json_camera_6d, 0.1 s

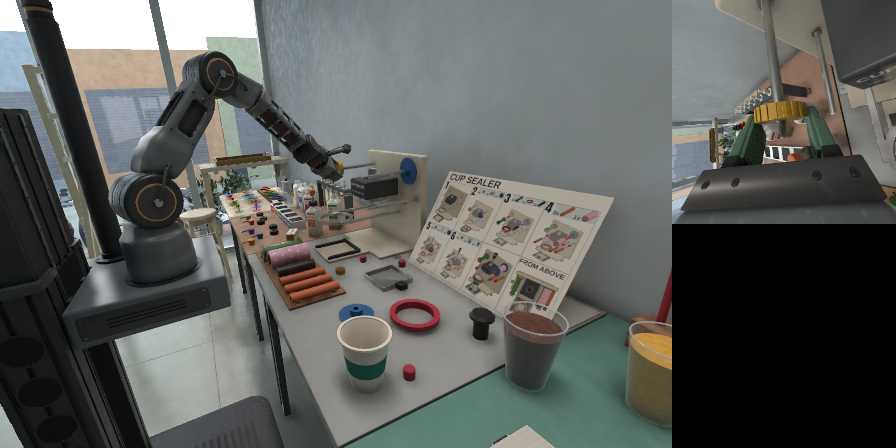R -6 -194 1148, 48 21 85, 33 86 -40, 51. Base. Camera 452, -7 -95 -32
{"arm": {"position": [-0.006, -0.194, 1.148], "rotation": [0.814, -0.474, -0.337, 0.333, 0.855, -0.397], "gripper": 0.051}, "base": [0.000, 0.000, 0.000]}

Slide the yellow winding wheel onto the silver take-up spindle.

{"arm": {"position": [-0.002, -0.195, 1.150], "rotation": [0.835, -0.465, -0.296, 0.337, 0.856, -0.393], "gripper": 0.050}, "base": [0.000, 0.000, 0.000]}
